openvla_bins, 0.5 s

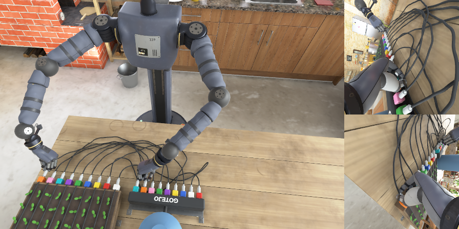R -607 265 987, -31 90 32, 94 23 25, 0, tips 15 37 125, 17 55 126, 6 44 74, -10 40 66, -21 39 60. L -123 306 960, -7 89 46, 99 12 -8, 0, tips 15 -38 124, 16 -57 125, 7 -44 74, -10 -40 66, -22 -39 59. Base. Camera 990, 1 -61 -79

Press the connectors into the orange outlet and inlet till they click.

126 136 122 128 128 128 0 128 136 124 130 115 124 128 128 124 128 128 124 129 129 125 130 136 121 128 128 128 0 129 118 124 129 138 124 128 128 126 128 128 125 129 128 126 128 128 128
